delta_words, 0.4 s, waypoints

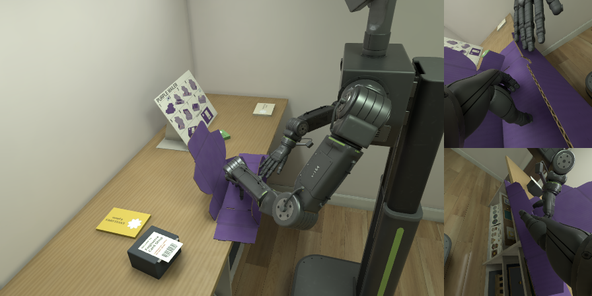R 181 798 1067, -7 100 -7, -77 -10 -63, 25, tips 47 87 63, 22 121 81, 3 129 86, -11 121 83, -34 105 70. L 24 815 983, 0 100 0, -7 0 -100, 58, tips 12 -4 105, 17 -75 105, 4 -75 104, -10 -76 102, -23 -77 91. Base. Camera 1629, -4 53 85, 100 7 0

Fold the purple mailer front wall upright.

R left 19 down 21 away 5 tipaway 3 cw 2 tipright 3 close 1t500500500i500500500m500500500r494501498l500498502 L right 1 down 7 near 2 cw 1 open 1t500499500i501500500m500500501r500500500l500500500 B500500500
